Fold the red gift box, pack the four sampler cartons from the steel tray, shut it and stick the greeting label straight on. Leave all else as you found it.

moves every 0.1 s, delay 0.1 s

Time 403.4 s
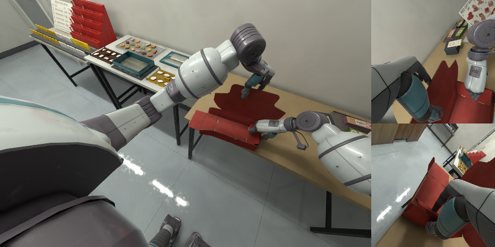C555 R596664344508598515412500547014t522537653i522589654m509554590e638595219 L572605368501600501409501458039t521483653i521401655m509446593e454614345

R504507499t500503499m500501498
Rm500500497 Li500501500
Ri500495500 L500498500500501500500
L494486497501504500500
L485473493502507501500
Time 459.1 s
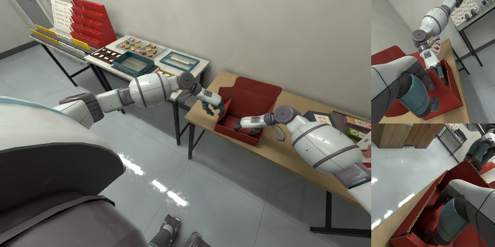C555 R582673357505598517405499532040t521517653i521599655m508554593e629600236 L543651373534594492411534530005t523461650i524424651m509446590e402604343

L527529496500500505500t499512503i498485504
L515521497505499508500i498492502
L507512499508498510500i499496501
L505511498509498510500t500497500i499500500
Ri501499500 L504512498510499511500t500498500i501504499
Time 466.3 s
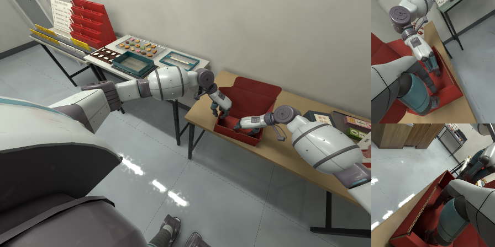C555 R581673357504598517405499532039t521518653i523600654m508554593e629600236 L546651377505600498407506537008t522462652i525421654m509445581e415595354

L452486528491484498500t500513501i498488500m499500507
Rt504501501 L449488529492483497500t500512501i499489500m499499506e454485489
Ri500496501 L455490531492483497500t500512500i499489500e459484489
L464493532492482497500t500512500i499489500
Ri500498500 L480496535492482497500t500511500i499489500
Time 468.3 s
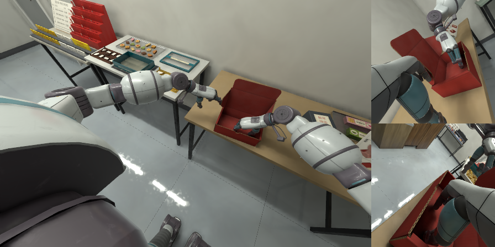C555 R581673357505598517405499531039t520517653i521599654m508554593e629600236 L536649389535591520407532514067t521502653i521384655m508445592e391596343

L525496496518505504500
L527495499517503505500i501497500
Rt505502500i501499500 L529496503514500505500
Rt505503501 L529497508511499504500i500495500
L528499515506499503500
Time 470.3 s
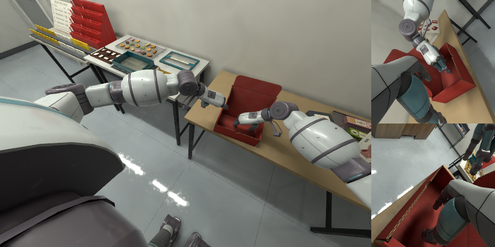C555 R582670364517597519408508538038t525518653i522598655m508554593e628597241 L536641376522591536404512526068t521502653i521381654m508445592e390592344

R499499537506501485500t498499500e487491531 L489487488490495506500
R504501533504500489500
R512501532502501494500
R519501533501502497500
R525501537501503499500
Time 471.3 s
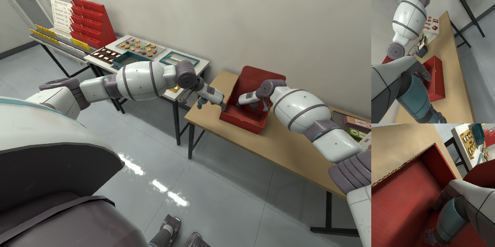C555 R599669402540589521416526548039t522517653i522599655m508554593e611591272 L531635371512596525402507519068t521502653i522382654m508445592e389588346

R511498512501503502500
R499494493500502504500
R491484477500502507500
R489473470500502509500
R490464469500502510500
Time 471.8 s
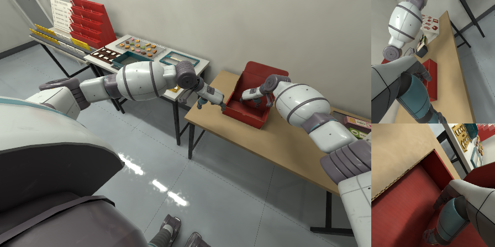C555 R602665404535592520418520553039t521517653i522599655m508554593e613589271 L531635371512596525402507519068t521502653i522382654m508445592e389588345

R493459473500503511500e531493470
R495456477500503511500e528490474
R496457479499502510500
R497473486
R499489494499501503500
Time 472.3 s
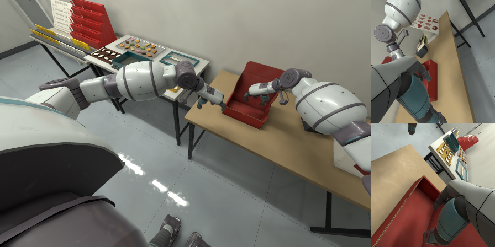C555 R598644391521596519418507556039t521517653i522599655m508554593e626585258 L531636371512596525402507519068t521502653i522382654m508445592e389588345

hold
hold
L500500500
hold
R499500499 L500500499
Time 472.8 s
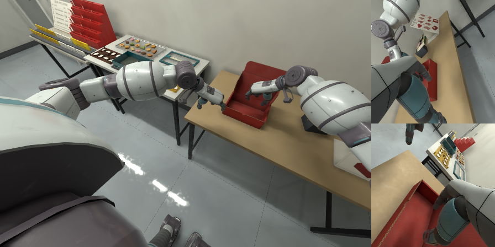C555 R598643390520596518418506557039t521517653i522599655m508554593e626585258 L531635371512596525402507519068t521502653i522382654m508445592e389588345

R498499498 L499499498
R498499498
hold
hold
hold
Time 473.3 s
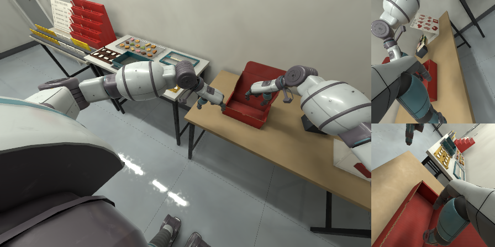C555 R597642390520596518418506557039t521517653i522599655m508554593e626585258 L531635370512596525402507519068t521502653i522382654m508445592e389588345

R485490487499501502500 L498500494499501501500
R471479474497502504500 L495499488498502502500
R468472462497504504500 L494498484497502502500
R476473457496505504500e520492472 L494498483497502502500
R491476451497506504500e524491463 L494500484497503502500
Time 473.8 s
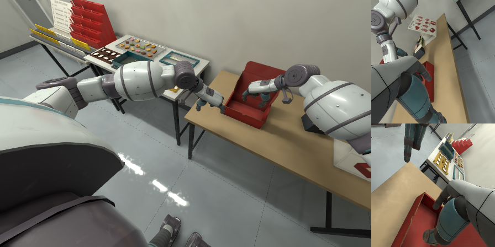C555 R586633377516598514421504561039t521517653i522599655m508554593e632583249 L529635365510597521402506521068t521502653i522382654m508445592e387587345

R505478449497507504500e525491456 L494500485497503502500
R513481447497508505500e525493451 L495500485496503502500i500501500
R514482446497508505500e523492450 L495499484496503502500
R514481446498508504500e521490448 L494499485497502502500
R515479447498508503500e518486448 L494498485497502502500
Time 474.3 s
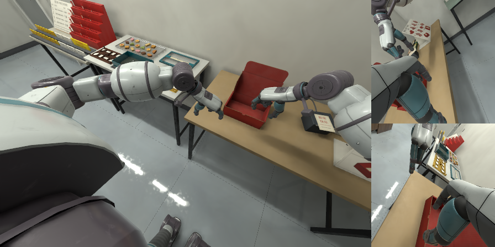C555 R589624352511599510428501570039t521517653i522599655m508554593e642580229 L525634357508598516403504526068t521502653i522383654m508445592e385586345

R514480447497508503500 L494499485497503502500
R515481447497508504500 L494499485496503502500
R515481447498508504500 L494500485496503502500
R516481446498508503500 L495499485497503502500
R515481446497508503500 L495499485497503502500
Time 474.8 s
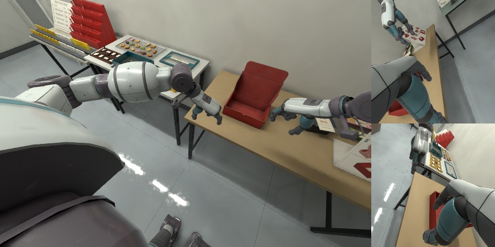C555 R596613323507600506440499580039t521517653i522599655m508554593e650571196 L522634349506599510405502531068t521502653i522383654m508445592e383584344

R515480446497508503500 L494499484497502502500
R515480447497508504500 L494499485496502502500
R515481447498508504500 L494499485497503502500
R515481446498508504500 L494499485497503502500
R515480446498508503500 L494499484497503503500
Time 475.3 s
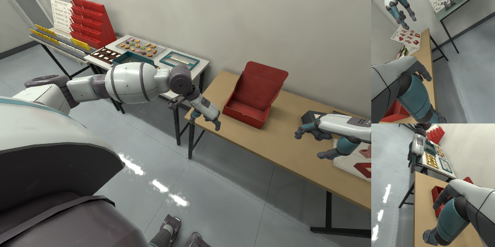C555 R602604298502600503451499587039t521517653i522599655m508554593e650560171 L519633342503600505406501535068t521502653i522383654m508445592e382584344

R515480446497508503500 L494499485496502503500
R514482450497508503500 L495499486497502502500
R509488468 L497500491498502501500
R504495487499502501500
hold
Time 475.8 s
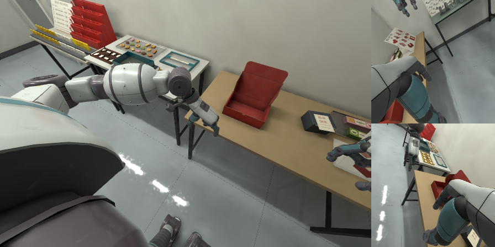C555 R607595276499600500461499592039t521517653i522599655m508554593e642541143 L517633335500600501408500538068t521502653i522383654m508445592e382584344

hold
hold
hold
hold
R500500499
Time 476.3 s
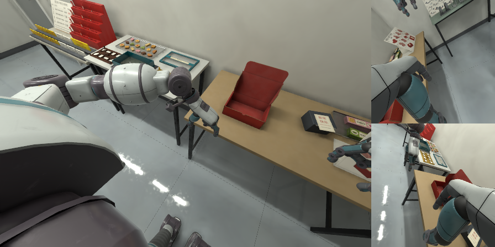C555 R607595276498600500462500592039t521517653i522599655m508554593e642541143 L517633335500600501408500538068t521502653i522383654m508445592e382584344

hold
hold
hold
hold
Lt500501500i500497500m500500502
Lt500511498i501486495m500495514
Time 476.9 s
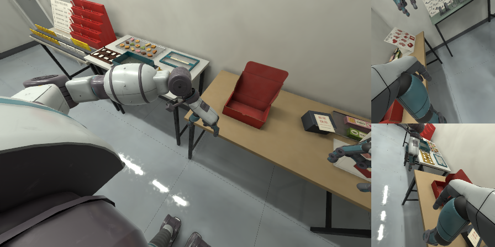C555 R607596276498600500462500592039t521517653i522599655m508554593e642541142 L517633335500600501408500538068t521502653i522383654m508445592e382584344

Lt498525492i504473488m498467540
Lt500533484i507467481m497428541
Lt501529480i507472481m498408521
Lt498517486m500430499
Lt500506493m501466492
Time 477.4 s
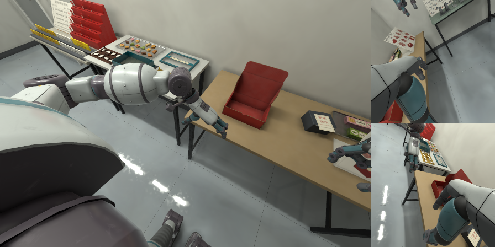C555 R607596276498600500462500592039t521517653i522599655m508554593e642541142 L517633335500600501408500538119t521542633i529342632m505352637e382584344

Lt501502497m501488495
hold
Lt500501498 B501499500
B503497500
L500500500 B505493500
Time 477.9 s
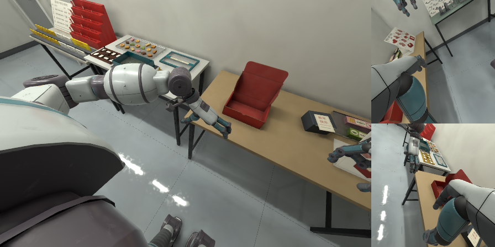C555 R608595276499600500462500592039t521517653i522599655m508554593e642541142 L517633335500600501408500538119t521544630i530340630m506340632e382584344

B509489500
B512485500
B515481500
B518478500
B521474500
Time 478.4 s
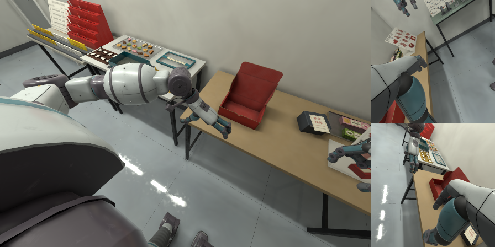C555 R607595276499600500462500592039t521517653i522599655m508554593e641541142 L517633335500600501408500538119t521544630i530340630m506340632e381583343

B523472500
B525469499
B527467499
B529464500
B530462500
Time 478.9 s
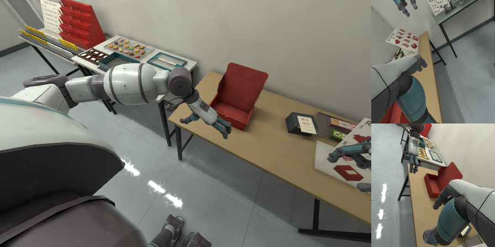C555 R607595276499600500462500592039t521517653i522599655m508554593e642541142 L517633335500600501408500538119t521544630i530340630m506340632e382583344

B531461500
B532460499
B533459500
B533458500
B533458500
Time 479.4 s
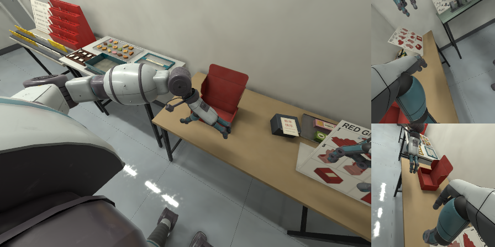C555 R607595276498600500462500592039t521517653i522599655m508554593e642541142 L517633335500600501408500538119t521544630i530340630m506340632e382583343

B533459499
B533460499
B532461500
B531462500
B529464500
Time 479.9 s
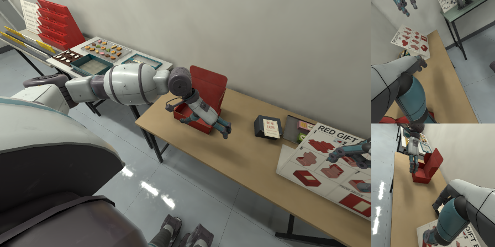C555 R607596276498600500462500592039t521517653i522599655m508554593e642541142 L517633335500600501408500538119t521544630i530340630m506340632e382583343

B527466500
B525469500
B523472500
B520475500
B518478500
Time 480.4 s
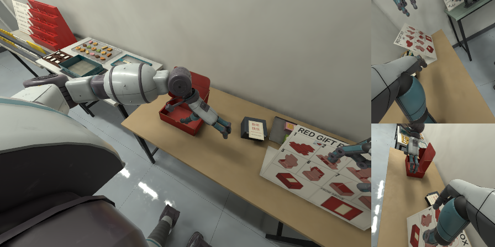C555 R607596276498600500462500592039t521517653i522599655m508554593e640541142 L517633335500600501408500538119t521544630i530340630m506340632e380583343

B515481499
B512485499
B509489500
B506492500
hold
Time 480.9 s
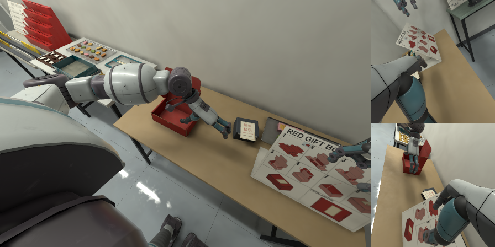C555 R607596276498600500462500592039t521517653i522599655m508554593e641541142 L517633335500600501408500538119t521544630i530340630m506340632e381583344

hold
hold
hold
hold
hold
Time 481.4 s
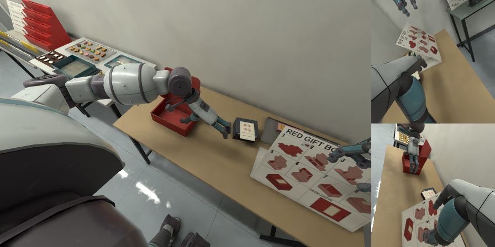C555 R607595276498600500462500592039t521517653i522599655m508554593e642541142 L517633335500600501408500538119t521544630i530340630m506340632e382583344

hold
hold
hold
hold
Le500493503
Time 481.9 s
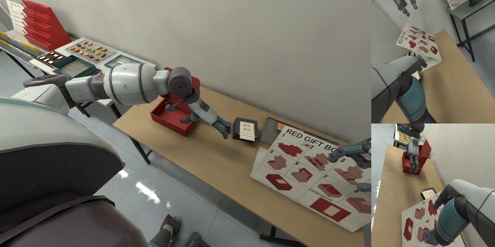C555 R607595276498600500462500592039t521517653i522599655m508554593e642541142 L517633335500600501408500538119t521544630i530340630m506340632e382583344

Le499485506
Le499480508
Le499480508
Le500481508
Le500481508
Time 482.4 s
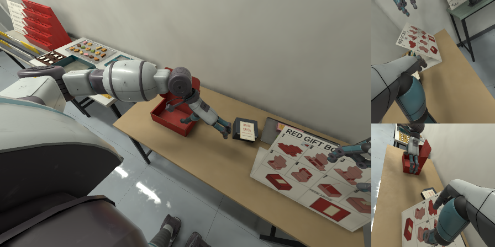C555 R607596276498600500462500592039t521517653i522599655m508554593e642541142 L517633335500600501408500538119t521544630i530340630m506340632e382577346

Le500481507
Le501482507
Le501482506
Le501483506
Le501482506
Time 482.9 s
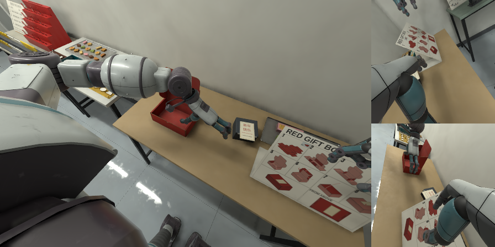C555 R607596276498600500462500592039t521517653i522599655m508554593e642541142 L517633335500600501408500538119t521544630i530340630m506340632e382567350

Le502483506
Le502485505
Le503484505
Le503483505
Le503483505
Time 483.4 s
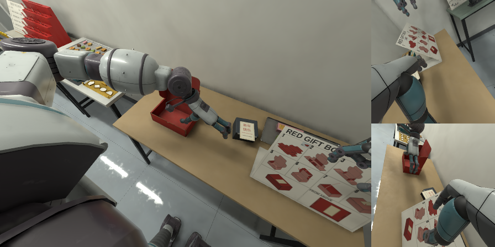C555 R607596276498600500462500592039t521517653i522599655m508554593e642541142 L517633335500600501408500538119t521544630i530340630m506340632e384557353

Le504483505
L500500500e504485505
Le504485505
hold
hold
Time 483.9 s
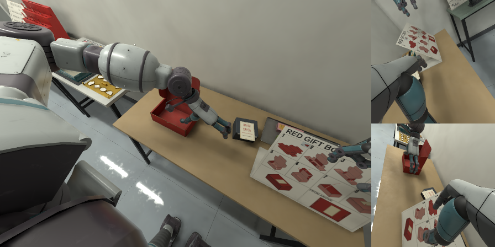C555 R607596276498600500462500592039t521517653i522599655m508554593e642541142 L517633335500600500408500538119t521544630i530340630m506340632e385551355

hold
hold
L521502509502501499500t501497502i500503503m500503503
L543503517504501498500t501494505i500506506m500506506
L557504522505501498500t500491509i500509508m500509508e553505525
L558504523505501498500t500490509i500510509m500506505e553504523
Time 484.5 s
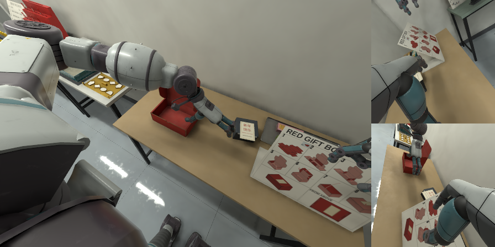C555 R607595276499600500462500592039t521517653i522599655m508554593e643541142 L528634339502600503408500539119t522540633i530344634m506344636e399552362

L557503522505501498500t500496504i500505504m500506504e552504519
L554505521505501498500t500498502i500504504m500504504e551507516
L554502522506501497500i500502502e550505513
L554504522506501497500t500499501e549506511
L556503522506501497500e549506508
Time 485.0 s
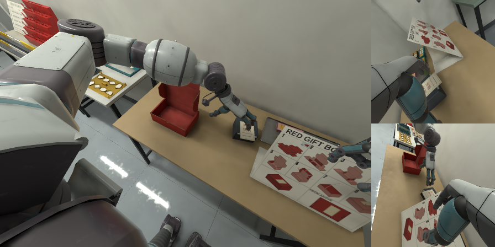C555 R607596276499600499462500592039t521517653i522599655m508554593e642541142 L556636350505599511409500541119t521533641i530353642m506352643e425555370

L557503522505501497500t500499500i500503501m500503500e550506506
L556504521505501497500t500501499i500500499m500501500e550506504
L555504521506501497500t500499500i500499500e549506501
L556503520506501497500e550506499
L557505517506501497500e551507496
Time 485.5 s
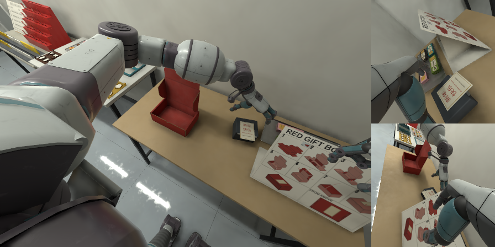C555 R607595276499600500462500592039t521517653i522599655m508554593e642541142 L584638361509598519410500543119t522531641i530353642m506353643e451557371

L557509513505501497500e552509494
L558508511506501497500e552508491
L557511505506501497500e553510488
L557516498506501497500e553513485
L556519493506501497500e552514482
